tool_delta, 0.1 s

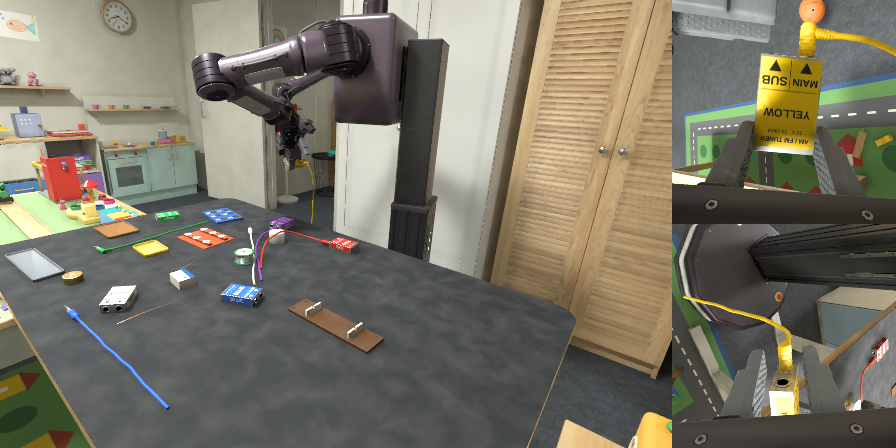R -118 232 1469, 42 76 -50, 49 -65 -58, 28. L -174 249 1396, -13 71 69, 47 66 -58, 44. Base. Camera 402, 1 33 94, 100 -3 0

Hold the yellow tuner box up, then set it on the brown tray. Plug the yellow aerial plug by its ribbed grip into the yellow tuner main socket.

R500500500500500500500 L500500500500500500490 B500500495
